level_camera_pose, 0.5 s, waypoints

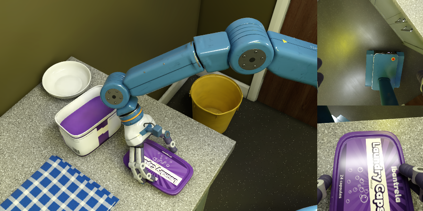R 21 889 521, 45 81 -38, -59 -5 -80, 100, tips 0 -62 146, 12 48 147, -12 62 146. L 155 591 116, 0 100 0, -20 0 98, 126, tips 0 75 145, 12 -74 147, -12 -74 147. Camera 1833, 2 78 63, 100 -2 0
R505722380545581462441495420100t500500500i500500500m500500500 L539648279500600500480500598126t500500500i500500500m500500500

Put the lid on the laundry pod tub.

R503699382522581445410495456085t500508501m500489501
